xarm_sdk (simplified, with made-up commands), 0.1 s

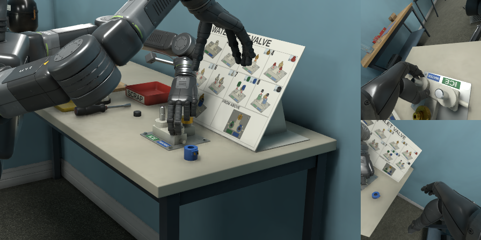R 541 -221 282, 0 0 -100, 92 38 0, 96, tips 15 -12 123, 21 106 124, 4 106 125, -13 107 122, -28 104 102. L 494 52 44, 0 0 -100, 29 96 0, 32, tips 21 -24 124, 24 -72 125, 5 -71 125, -10 -42 57, -22 -41 51. Camera 261 -1452 564, 15 94 -31, 99 -16 1
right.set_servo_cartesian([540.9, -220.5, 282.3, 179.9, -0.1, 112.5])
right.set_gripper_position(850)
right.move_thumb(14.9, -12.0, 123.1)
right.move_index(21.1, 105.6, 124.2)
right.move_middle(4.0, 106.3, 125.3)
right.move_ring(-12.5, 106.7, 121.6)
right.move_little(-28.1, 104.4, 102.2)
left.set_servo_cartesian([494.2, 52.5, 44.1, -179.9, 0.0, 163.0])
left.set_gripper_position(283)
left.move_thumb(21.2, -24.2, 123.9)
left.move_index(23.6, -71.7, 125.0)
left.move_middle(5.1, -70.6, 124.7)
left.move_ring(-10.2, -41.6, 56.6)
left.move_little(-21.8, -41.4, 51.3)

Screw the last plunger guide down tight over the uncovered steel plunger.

right.set_servo_cartesian([541.1, -220.5, 282.1, 179.9, -0.1, 112.5])
left.set_servo_cartesian([493.3, 52.5, 41.0, -179.9, 0.1, 161.7])
left.set_gripper_position(153)
left.move_thumb(12.8, -53.3, 113.9)
left.move_index(22.6, -57.1, 121.2)
left.move_middle(5.3, -58.3, 120.1)
left.move_ring(-10.2, -42.5, 55.8)
left.move_little(-21.4, -41.5, 51.2)
